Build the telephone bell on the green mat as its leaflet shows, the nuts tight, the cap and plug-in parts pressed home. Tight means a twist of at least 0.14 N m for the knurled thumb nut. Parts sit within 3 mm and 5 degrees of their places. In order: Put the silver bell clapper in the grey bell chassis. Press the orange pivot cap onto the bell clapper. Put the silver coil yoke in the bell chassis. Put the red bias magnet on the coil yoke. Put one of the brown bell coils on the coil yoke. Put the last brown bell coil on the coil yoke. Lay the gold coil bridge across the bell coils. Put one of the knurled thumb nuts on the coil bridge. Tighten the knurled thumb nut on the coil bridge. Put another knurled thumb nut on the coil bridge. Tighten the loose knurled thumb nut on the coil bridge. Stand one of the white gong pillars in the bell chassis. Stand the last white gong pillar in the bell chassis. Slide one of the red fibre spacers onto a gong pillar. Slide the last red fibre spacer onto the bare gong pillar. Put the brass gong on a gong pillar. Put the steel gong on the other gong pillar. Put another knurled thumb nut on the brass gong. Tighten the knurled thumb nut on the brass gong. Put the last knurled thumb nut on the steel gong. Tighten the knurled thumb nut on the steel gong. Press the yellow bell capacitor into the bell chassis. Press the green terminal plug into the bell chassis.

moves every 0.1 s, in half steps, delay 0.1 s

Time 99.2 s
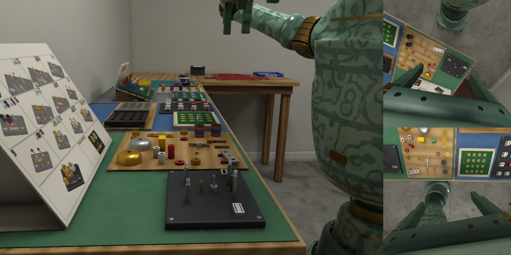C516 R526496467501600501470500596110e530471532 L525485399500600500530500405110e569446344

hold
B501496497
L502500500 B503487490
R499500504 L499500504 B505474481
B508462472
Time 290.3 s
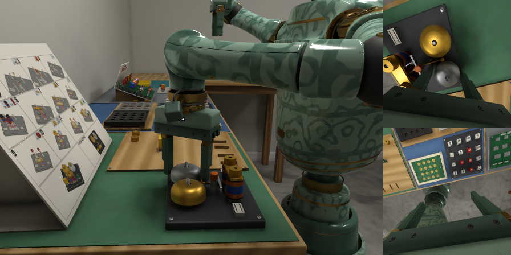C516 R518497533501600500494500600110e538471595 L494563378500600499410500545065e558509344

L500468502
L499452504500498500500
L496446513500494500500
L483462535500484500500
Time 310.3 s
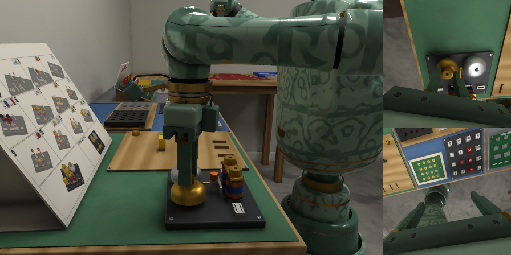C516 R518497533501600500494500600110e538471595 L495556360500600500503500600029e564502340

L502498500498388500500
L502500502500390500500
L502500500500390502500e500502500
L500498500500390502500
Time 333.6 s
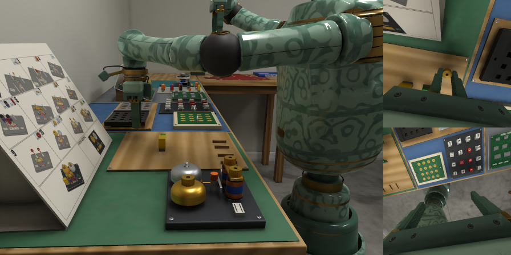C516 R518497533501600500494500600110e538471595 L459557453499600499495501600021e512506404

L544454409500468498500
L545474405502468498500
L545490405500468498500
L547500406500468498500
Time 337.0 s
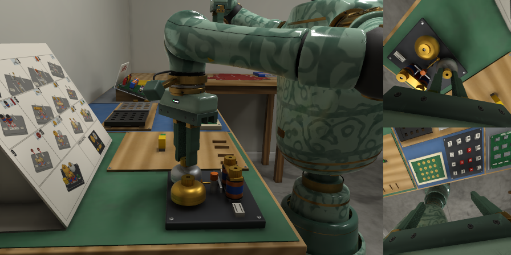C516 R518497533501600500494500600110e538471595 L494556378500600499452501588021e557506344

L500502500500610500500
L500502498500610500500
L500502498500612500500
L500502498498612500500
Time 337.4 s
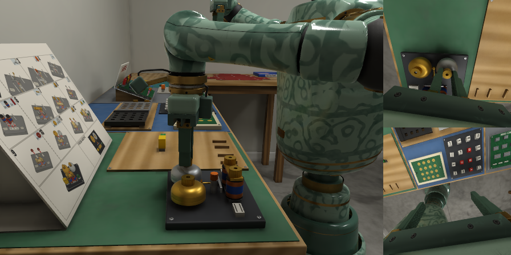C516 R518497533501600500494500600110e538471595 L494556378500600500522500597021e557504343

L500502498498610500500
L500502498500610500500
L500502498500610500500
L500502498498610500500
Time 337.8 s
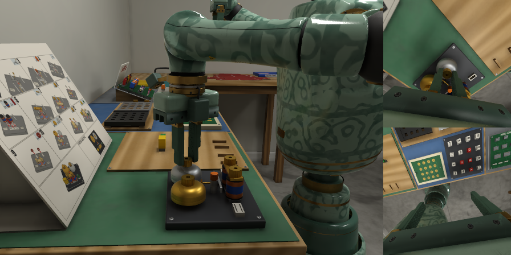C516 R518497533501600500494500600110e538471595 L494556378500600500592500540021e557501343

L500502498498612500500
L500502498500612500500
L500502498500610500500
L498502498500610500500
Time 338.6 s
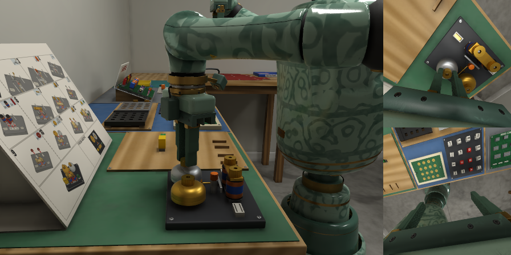C516 R518496533501600500494500600110e538471595 L494556378500600500544499410021e557498343

L498502498500504502500
hold
hold
L500500500500500500500
hold
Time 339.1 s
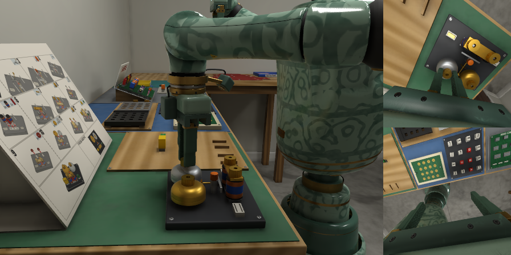C516 R518496533501600500494500600110e538471595 L494556378500600500534500406021e557498343

hold
hold
L500500500500500500510
L500500500500500500508
L500500500500496500500
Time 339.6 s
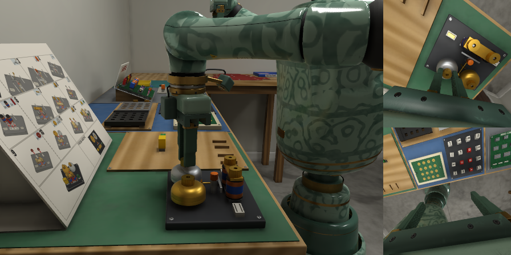C516 R518496533501600500494500600110e538471595 L494556378500600500534499406031e557498343

L500500500500462500500
L500500498500420502500
L500500498500398502500
L500500500500394500500
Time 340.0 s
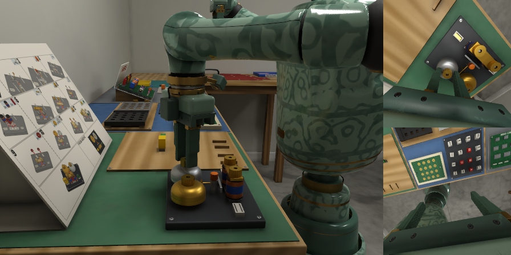C516 R518496533501600500494500600110e538471595 L494556378500600499567500426029e557499343

L500500500500392500500
L500498500500392500500
L502500500500392500500
L502500500500392500500
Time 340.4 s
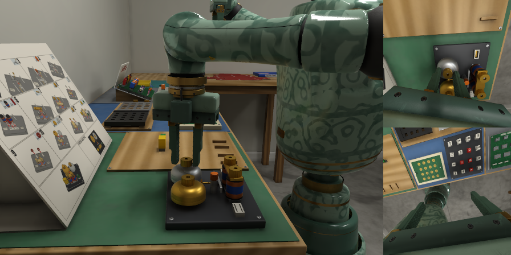C516 R518497533501600500494500600110e538471595 L494556378500600499600500498029e557501343

L500498500500392502500
L500498502500394502500
L502500500500392500500
L502500500500392500500
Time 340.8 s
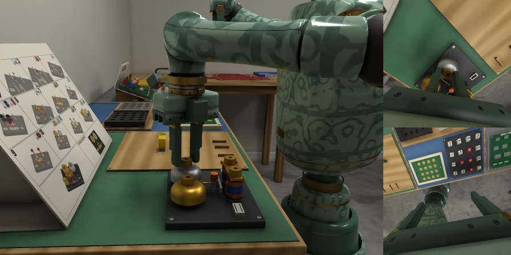C516 R518497533501600500494500600110e538471595 L494556378500600499577501563029e557503343

L500500500500392500500
L500498500500392500500
L502498500500392500500
L502500500500394502500
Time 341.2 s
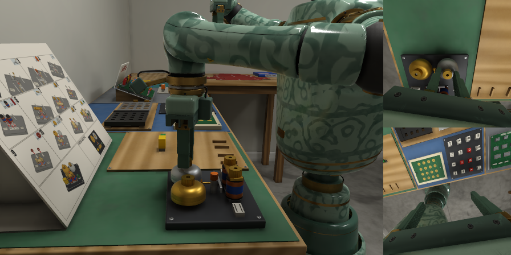C516 R518497533501600500494500600110e538471595 L494556378500600499497501600029e557506344

L500500502500394502500
L500498502500392500500
L500498502500392500500
L502500500500392500500
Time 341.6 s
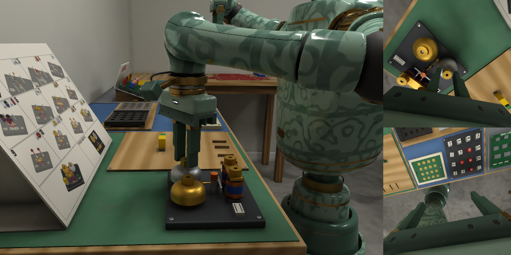C516 R518497533501600500494500600110e538471595 L494556378500600499426500567029e557509344

L502500500500392500500
L500498500500392500500
L500498500500392500500
L500500500500394500500
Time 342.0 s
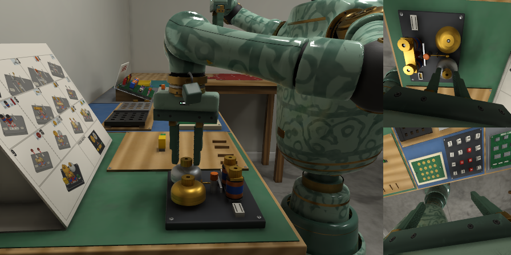C516 R518496533501600500494500600110e538471595 L494556378500600499400500502029e557512345

L502500500500394500500
L502500500500392500500
L500498500500392500500
L500498500500396500500
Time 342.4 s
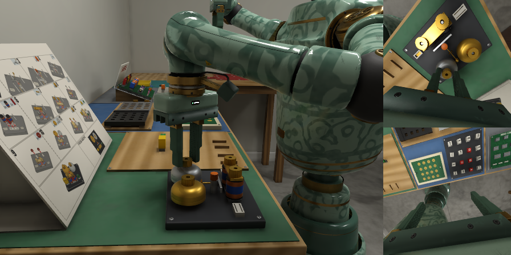C516 R518496533501600500494500600110e538471595 L494556378500600499429500430029e557515346

L502500500500428500500
hold
L500498500500496502500
L500498500500500500487
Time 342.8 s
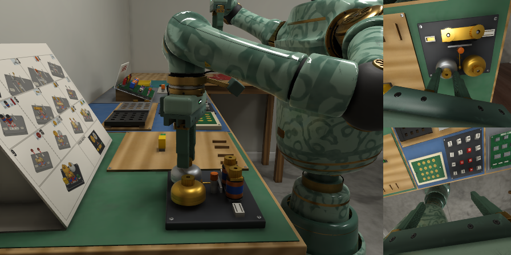C516 R518497533501600500494500600110e538471595 L494556378500600499474499403029e556518346

L502500500500500500500
hold
L500500498
L500500498500504500500
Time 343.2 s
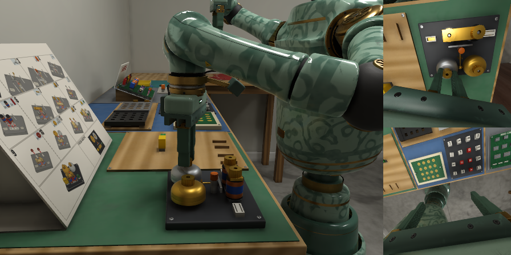C516 R518497533501600500494500600110e538471595 L494556378500600500474500403021e557518346

L500500498500538500500
L500500498500580500500
L500500498498604500500
L500500498498610500500
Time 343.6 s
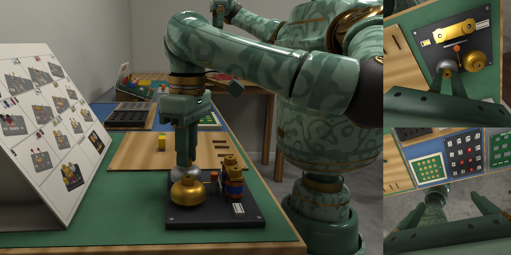C516 R518497533501600500494500600110e538471595 L494556378500600500447500415021e557516346

L500500498500612500500
L500500498500612500500
L500500498498612500500
L500500498498612500500
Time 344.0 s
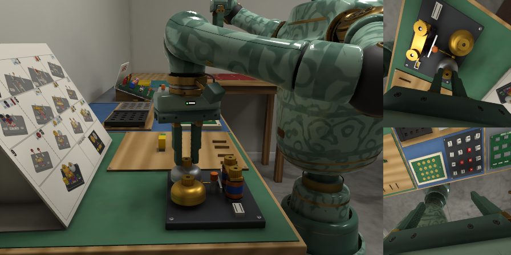C516 R518497533501600500494500600110e538471595 L494556378500600500400500491021e557511345

L500500498500610500500
L500500498500610500500
L500500498500610502500
L500500498500610502500
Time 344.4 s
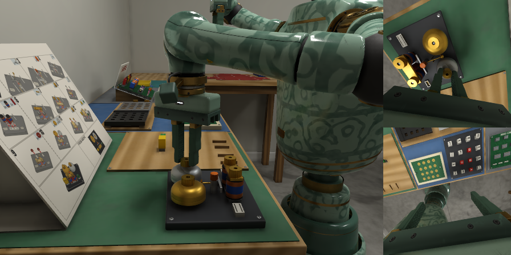C516 R518497533501600500494500600110e538471595 L494556378501600500420501560021e557509344

L500500498498610500500
L500500498498610500500
L500500498500610500500
L500500498500610500500
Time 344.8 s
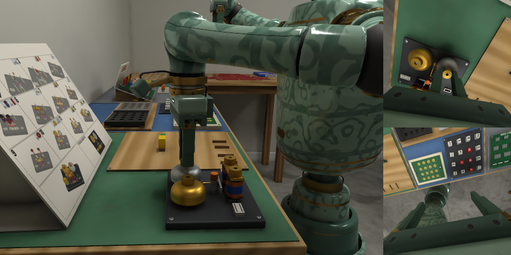C516 R518497533501600500494500600110e538471595 L494556378500600499500501600021e557505344

L500500498500610500500
L500500498500610500500
L500500498500610500500
L500500498500610500500
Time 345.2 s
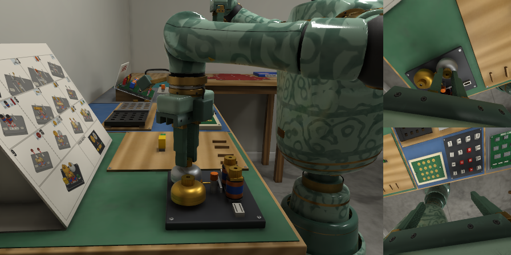C516 R518497533501600500494500600110e538471595 L494556378500600500574500567021e557503343

L500500498500610500500
L500500498500610500500
L500500498500610500500
L500500498500610500500
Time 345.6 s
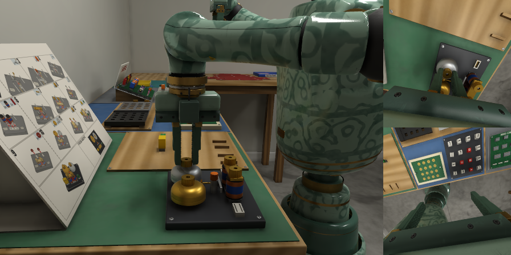C516 R518497533501600500494500600110e538471595 L494556378500600500600500491021e557501343

L500500498500610500500
L500500498498610500500
L500500498498610500500
L500500498500606500500
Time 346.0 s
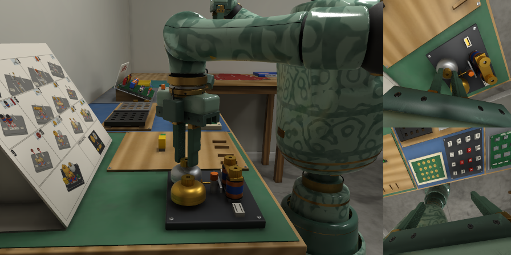C516 R518497533501600500494500600110e538471595 L494556378500600499561499421021e557499343

L500500498500572500500
L500500498500530500500
hold
hold
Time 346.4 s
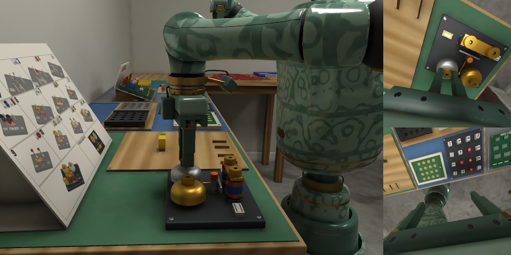C516 R518497533501600500494500600110e538471595 L494556378500600500522500402021e557498343

L500500498498498500510
L500500498498498500508
L500500500500496500500
L500498502500462502500
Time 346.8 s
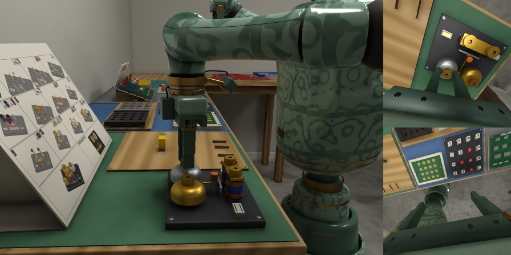C516 R518497533501600500494500600110e538471595 L494557378500600499523499403029e557498343

L500498502500420502500
L502500500500396500500
L500500500502390500500
L500500500502390500500
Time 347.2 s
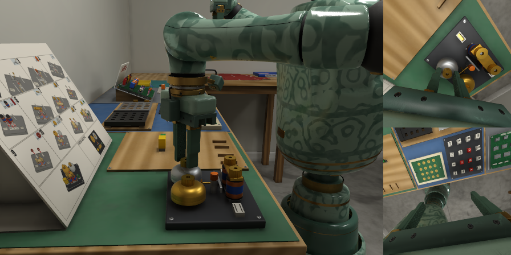C516 R518496533501600500494500600110e538471595 L494557378500600499574499432029e557500343

L502498500500390500500
L502498500500390500500
L500498500500390500500
L500500500500390500500
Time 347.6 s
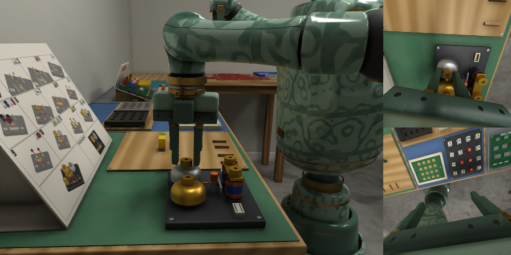C516 R518497533501600500494500600110e538471595 L494556378500600500600500498029e557502343

L502500500500390500500
L502498500500390502500
L500498500500390502500
L500500500500390500500e500502500
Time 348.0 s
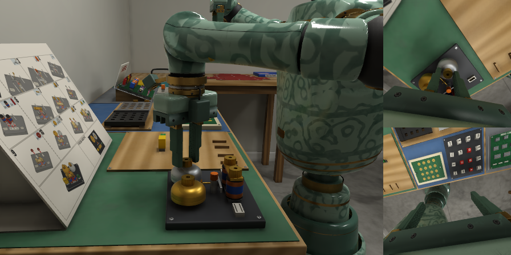C516 R518497533501600500494500600110e538471595 L494556378500600500569500573029e557504343

L500500502500390500500
L500498502500390500500
L502500500500390500500
L502500500500390500500
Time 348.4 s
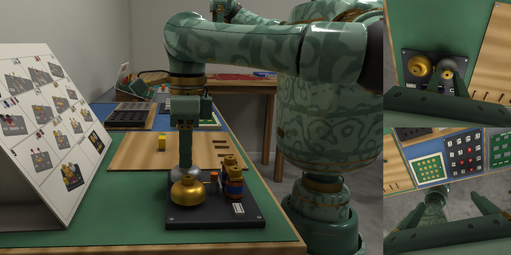C516 R518497533501600500494500600110e538471595 L494556378500600499493501600029e557505344

L500498500500390500500
L500498500500390500500
L502500500500390500500
L502500502500390500500
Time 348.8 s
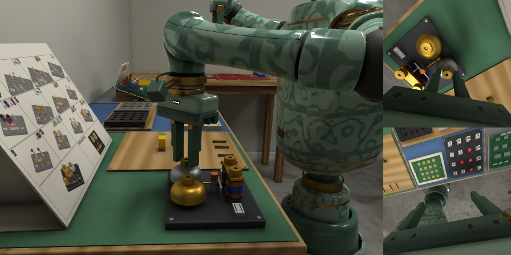C516 R518497533501600500494500600110e538471595 L494556378500600499416500554029e557509344

L500498500500390500500
L500498500500390500500
L502500500500390500500
L502500500500390500500
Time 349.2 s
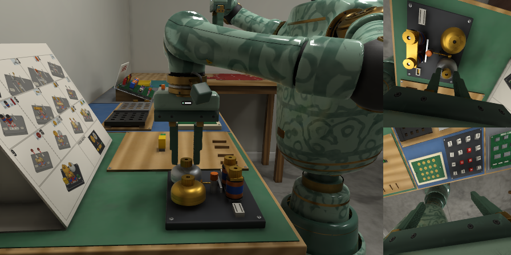C516 R518497533501600500494500600110e538471595 L494556378500600499401500485029e557511345

L502500500500390500500
L500500500500390500500
L500498500500394500500
L502498502500428500500
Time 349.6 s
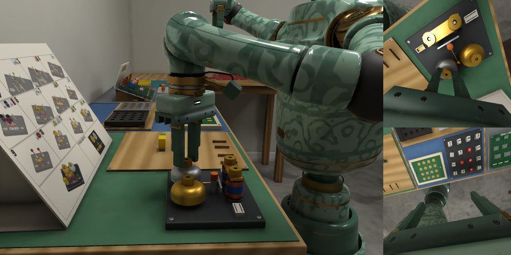C516 R518497533501600500494500600110e538471595 L494556378500600499453499411029e557516346

L502500502500472500500
hold
L500498500500500500487
hold
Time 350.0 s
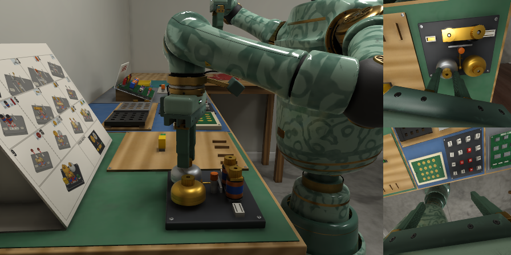C516 R518497533501600500494500600110e538471595 L494556378500600499474499403024e556517346

L500498498
hold
L500498498500504502500
L500498498500538502500
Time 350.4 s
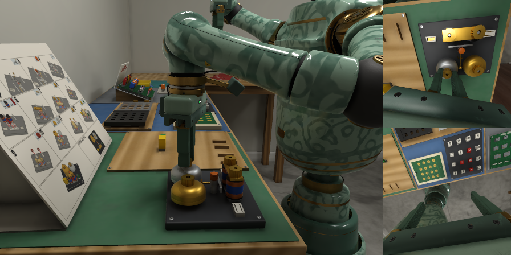C516 R518497533501600500494500600110e538471595 L494556378500600499473499404021e557517346

L500498498500580500500
L500498498500604500500
L500498498500610500500
L500498498498612500500
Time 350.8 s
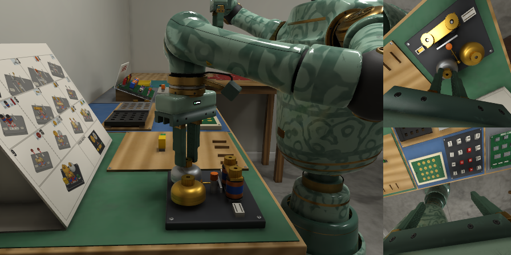C516 R518497533501600500494500600110e538471595 L494556378500600500418500442021e557513345

L500498498498612500500
L500498498500612500500
L500498498500612500500
L500498498500612500500
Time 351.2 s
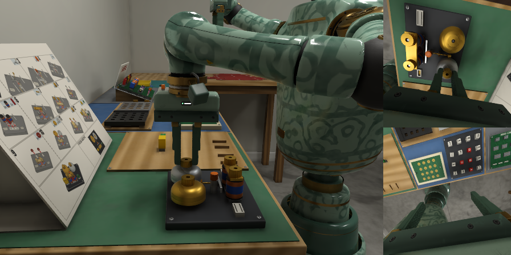C516 R518497533501600500494500600110e538471595 L494556378500600500401500511021e557510344

L500498498498612502500
L500498498498612502500
L500498498500612500500
L500498498500612500500
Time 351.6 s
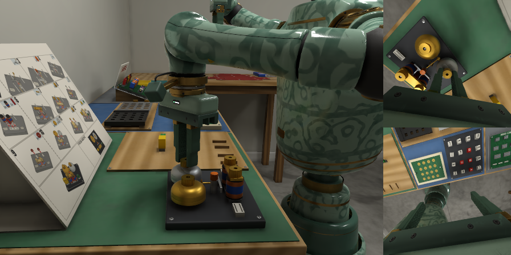C516 R518497533501600500494500600110e538471595 L494556378500600499441501581021e557507344

L500498498500612500500
L500498498500612502500
L500498498500610502500
L500498498498610500500
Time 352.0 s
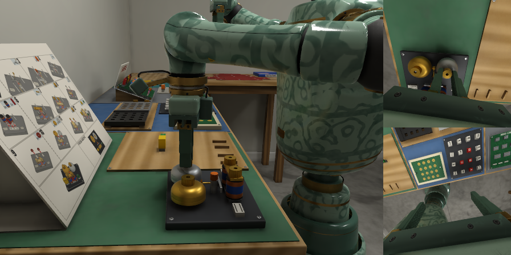C516 R518497533501600500494500600110e538471595 L494556378500600500520500598021e557505343

L500498498498612500500
L500498498500612500500
L500498498500612500500
L500498498500612500500
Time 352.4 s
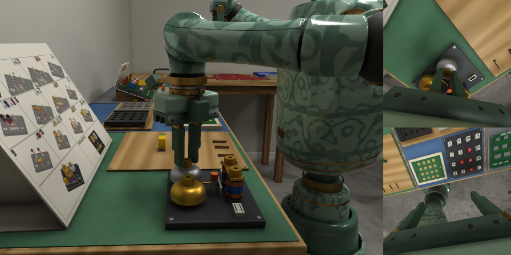C516 R518497533501600500494500600110e538471595 L494556378500600499586500552021e557502343

L500498498500612500500
L500498498500612500500
L500498498500610500500
L500498498500610500500
